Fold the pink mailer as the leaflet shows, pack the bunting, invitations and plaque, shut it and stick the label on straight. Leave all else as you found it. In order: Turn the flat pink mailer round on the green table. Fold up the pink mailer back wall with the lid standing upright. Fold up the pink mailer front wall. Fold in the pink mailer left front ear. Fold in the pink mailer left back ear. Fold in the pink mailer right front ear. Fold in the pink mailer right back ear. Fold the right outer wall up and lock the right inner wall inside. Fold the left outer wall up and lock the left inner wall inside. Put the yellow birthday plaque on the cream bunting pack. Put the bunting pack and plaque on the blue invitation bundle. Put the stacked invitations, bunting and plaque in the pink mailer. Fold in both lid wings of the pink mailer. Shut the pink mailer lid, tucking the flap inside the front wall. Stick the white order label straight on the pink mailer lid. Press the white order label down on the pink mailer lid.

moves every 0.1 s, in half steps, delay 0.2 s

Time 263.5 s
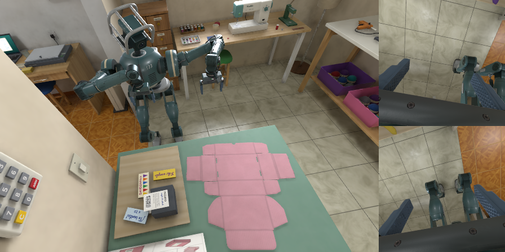C550 R418683448501600500401501487110e345647442 L520689470500600501401500486110e535646543

hold
R500498500 L500496500
R500490500e500490500 L500490500e500490500
R500478500e500476500 L500478500e500478500
R500466500e500464500 L500468500e500466500
R500458500e500458500 L500458500e500458500
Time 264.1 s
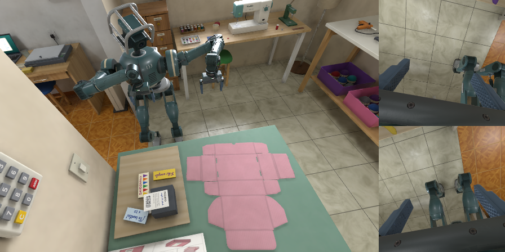C550 R418680448501600500401501487110e345645442 L520686470500600501401500486110e534644543

R500448500e500454500 L500448500e498452500
R500446500e502452501 L500446500e498450499
R500452500e500456500 L500454500e500456500
R500458500e500456500 L500458500e500456500
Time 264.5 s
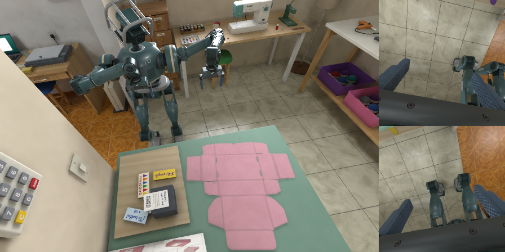C550 R418670448501600500401501487110e345635442 L520676470500600501401500486110e534634543

R500460500e500458500 L500458500e500458500
R500460500e500458500 L500458500e500458500
R500458500e500458500 L500458500e500458500
R500456500e500458500 L500458500e500458500
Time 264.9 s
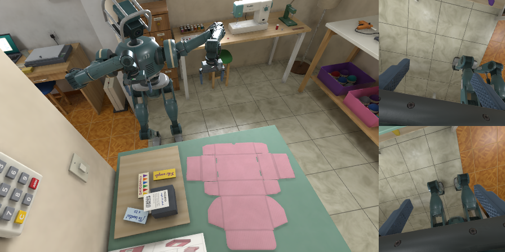C550 R418661448501600500401501487110e345626442 L520667470500600501401500486110e534625543

R500458500e500458500 L500458500e500458500
R500458500e500458500 L500458500e500458500
R500462500e500460500 L500460500e500460500
R500460500e500460500 L500460500e500460500
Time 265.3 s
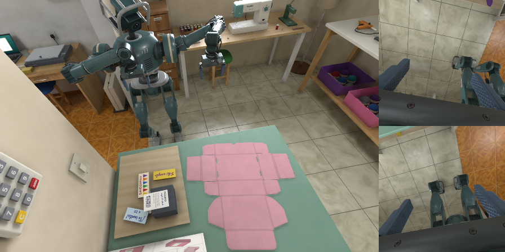C550 R418652448501600500401501487110e346617442 L520658470500600501401500486110e534616543

R500458500e500460500 L500460500e500458500
R500458500e500458500 L500460500e500458500
R500460500e500458500 L500458500e500458500
R500460500e500458500 L500460500e502460500
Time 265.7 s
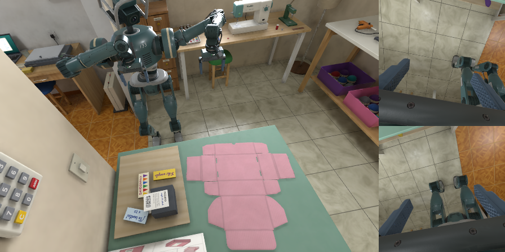C550 R418643448501600500401501487110e346609442 L520650470500600501401500486110e534607543

R500458500e500458500 L500458500e500458500
R500458500e500458500 L500458500e500458500
R500464500e498462499 L500464500e502462500
R500476500e498468499 L500476500e502470500
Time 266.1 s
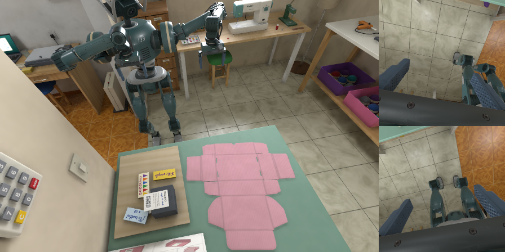C550 R418635448501600500401501487110e346600442 L520641470500600501401500486110e534599543

R500488500 L500488498
hold
L500498500
hold
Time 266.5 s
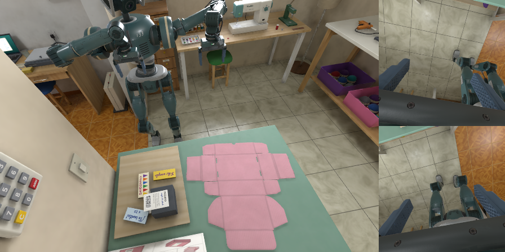C550 R418632448501600499401500487110e345596442 L520638470500600501401500486110e534595543

hold
hold
B501501497
B502505490
B504510479
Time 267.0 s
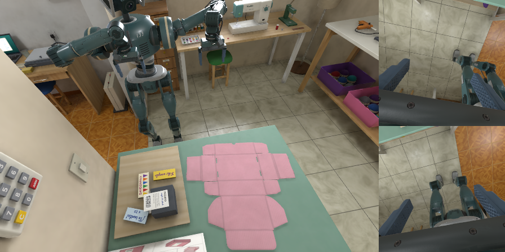C550 R418631448501600500401501487110e345596442 L520637470500600501401500487110e534595543

B507515468
B509519458
B512523449
B514527441
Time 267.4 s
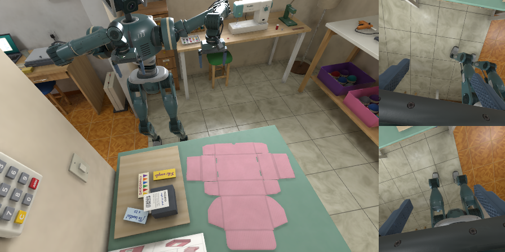C550 R416631445501600499400501496110e343596445 L520637459500600501400500495110e540595530

B516530433
B516532427
B518534423
B519536419
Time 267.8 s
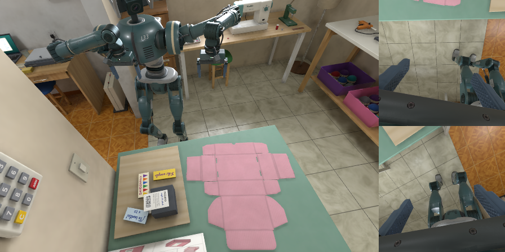C550 R412631439501600499401501515110e340596453 L516638433500600501401500514110e550595499

B520537418
B519537418
B519536418
B519535420
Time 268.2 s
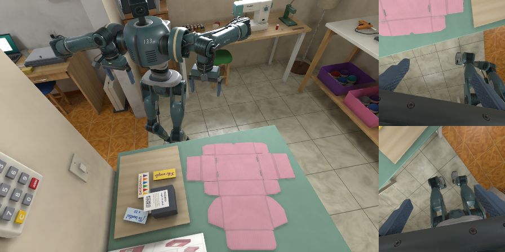C550 R405631433500600499407501538110e338596464 L505637402500600501407500537110e553595459

B518533425
B516532430
B514529437
B512525445
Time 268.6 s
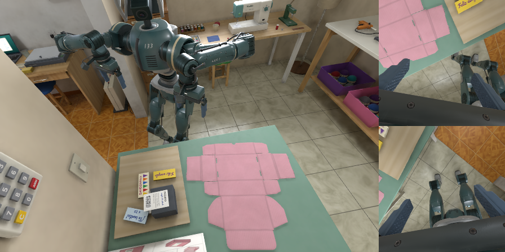C550 R397631429500600499418501557110e339596474 L487638377500600501418500557110e547594421

B511521452
B509517461
B506513472
B503508484
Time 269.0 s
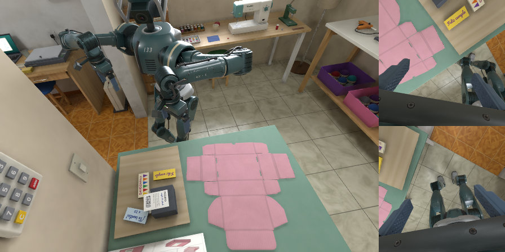C550 R391631428500600499427501568110e340596480 L473637363501600501427500568110e539594398

B501503493
B497502499
B491505501
B484509501
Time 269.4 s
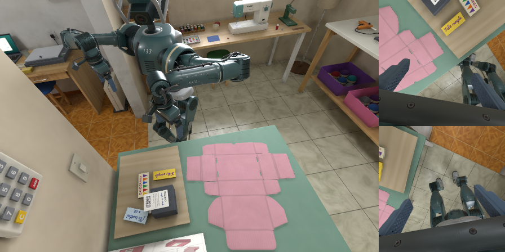C550 R390631428500600499429501571110e341596482 L471637360501600501429500570110e537595394

B479513500
B473517500
B467520500
B462523500
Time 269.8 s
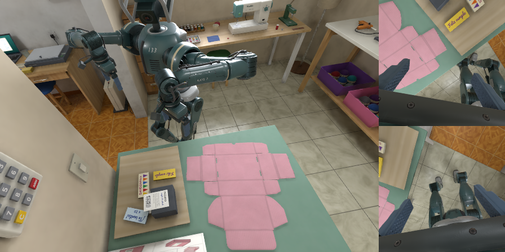C550 R398631430500600499429501571110e347596483 L479637362500600501429500570110e543595396

B458526500
B453529500
B449531500
B446533500
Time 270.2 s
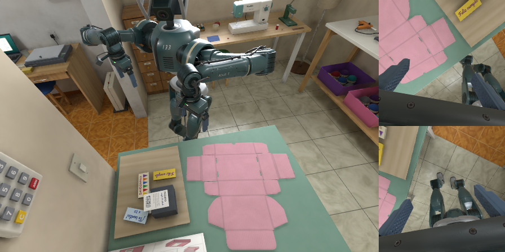C550 R417631434500600499429501571110e365596487 L497637367501600501429500570110e561595400

B443535500
B439537500
B437538500
B437539500
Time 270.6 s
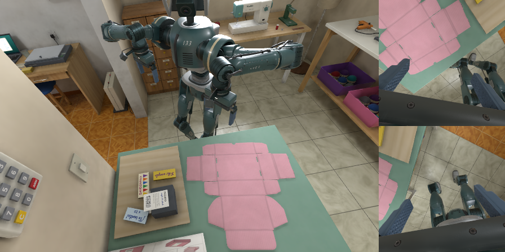C550 R443631441500600499429501571110e390596494 L523637374501600501429500570110e586595406

B436539500
B436539500
R500500500 B436538500
B437538500
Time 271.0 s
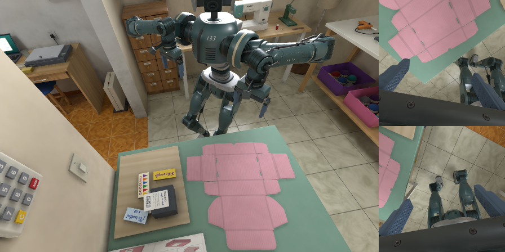C550 R477631450500600499429501571110e428596503 L558637382500600501429500570110e624595416

B439537501
B441536501
B444534500
B447533500
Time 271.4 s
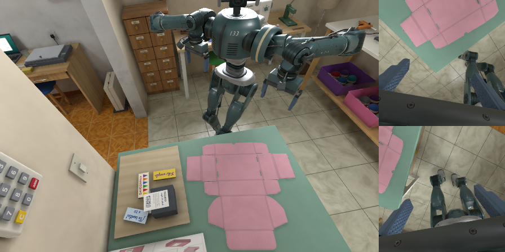C550 R504631456500600499429501570110e451596509 L584637389500600501428500570110e647595422

B450530500
B455528500
B459525500
B465521500
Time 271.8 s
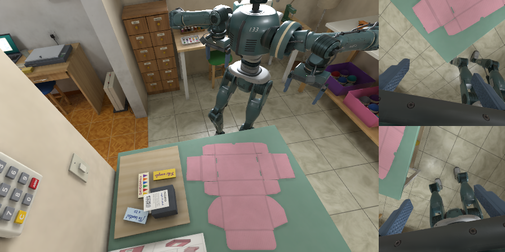C550 R531631463500600499429501570110e481596517 L612637396500600501428500570110e678595430

B470518500
B476515500
B481511500
B487507500
